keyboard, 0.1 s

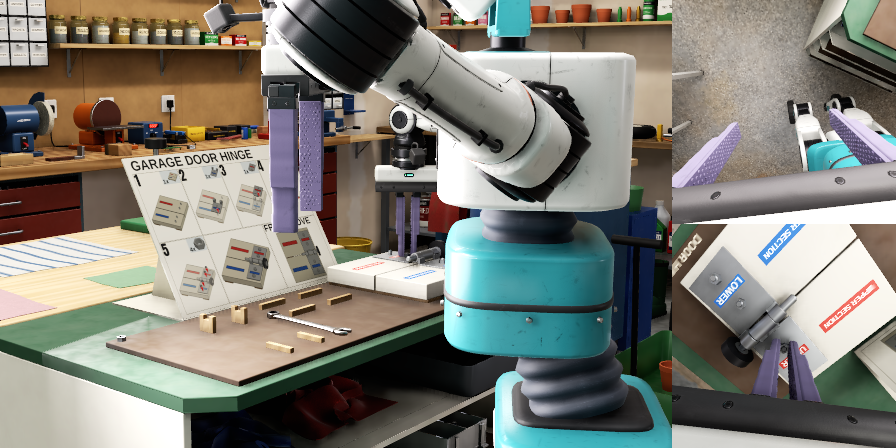R 141 374 1907, 0 100 0, -100 0 2, 12. L -38 154 1000, 0 100 0, 16 0 99, 128. Base. Camera 437, 0 17 99, 100 0 0

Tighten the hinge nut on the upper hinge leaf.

R> e13 x12
